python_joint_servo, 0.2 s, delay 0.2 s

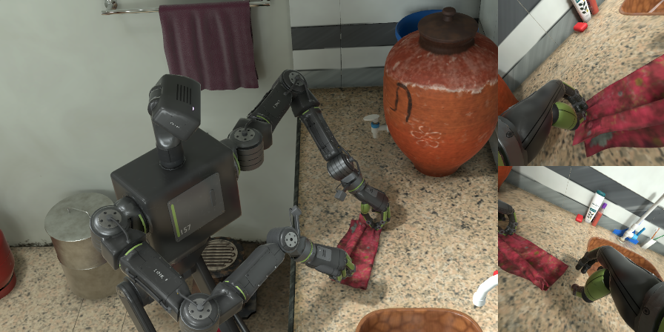R joints 72 -2 -89 99 -141 63 -108, 368 231 964, -8 26 -96, 77 62 11, 30, tips 15 25 124, 24 70 125, 7 70 125, -10 40 66, -21 39 59. L joints 86 118 -121 127 28 -39 75, 262 503 873, 4 -5 -100, -84 -54 -1, 0, tips 16 -44 121, 23 -55 124, 6 -54 123, -10 -40 60, -21 -40 55. Torso joints 457. Camera 1301 -689 2413, -63 46 -63, 65 76 -10
right.servo_j([1.265, -0.030, -1.548, 1.729, -2.462, 1.101, -1.877])
right.gripper.move(0.030)
right.move_thumb(0.015, 0.025, 0.124)
right.move_index(0.024, 0.070, 0.125)
right.move_middle(0.007, 0.070, 0.125)
right.move_ring(-0.010, 0.040, 0.066)
right.move_little(-0.021, 0.039, 0.059)
left.servo_j([1.501, 2.055, -2.119, 2.210, 0.496, -0.684, 1.308])
left.gripper.move(0.000)
left.move_thumb(0.016, -0.044, 0.121)
left.move_index(0.023, -0.055, 0.124)
left.move_middle(0.006, -0.054, 0.123)
left.move_ring(-0.010, -0.040, 0.060)
left.move_little(-0.021, -0.040, 0.055)
torso.move(0.457)

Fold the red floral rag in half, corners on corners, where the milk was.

right.servo_j([1.265, -0.031, -1.548, 1.727, -2.462, 1.101, -1.878])
right.gripper.move(0.031)
right.move_thumb(0.015, 0.024, 0.124)
right.move_middle(0.006, 0.070, 0.125)
left.servo_j([1.475, 2.068, -2.099, 2.176, 0.525, -0.639, 1.274])
left.gripper.move(0.002)
left.move_thumb(0.016, -0.039, 0.123)
left.move_index(0.023, -0.057, 0.125)
left.move_middle(0.006, -0.057, 0.125)
left.move_ring(-0.010, -0.041, 0.059)
left.move_little(-0.021, -0.041, 0.053)
